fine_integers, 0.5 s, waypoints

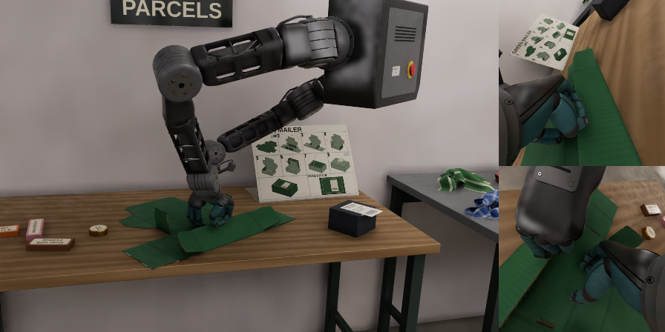R 437 160 28, -7 -40 -91, 16 90 -40, 51, tips 15 13 124, 21 78 124, 3 79 125, -12 81 121. L 362 205 37, 25 -5 -97, -3 100 -6, 0, tips 19 -40 105, 20 -49 106, 7 -45 62, -10 -43 56. Base. Camera -553 1281 597, 58 -78 -25, -80 -60 3
43670,16038,2813,-2589,-30316,6394,5083,1531,1286,12434,2100,7816,12433,337,7922,12486,-1244,8087,12124,36209,20453,3739,-559,28860,-753,0,1912,-4004,10507,1966,-4950,10595,693,-4478,6245,-1000,-4341,5617,0,0,0

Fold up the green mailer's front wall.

42924,15101,1152,-2595,-30101,6975,7669,1539,1299,12435,2506,10769,12189,83,10051,12760,-1222,8174,12169,32369,21134,6192,-600,28881,-623,0,2093,-5991,9177,2363,-3300,9339,689,-4482,6242,-996,-4269,5691,-4,-5,2
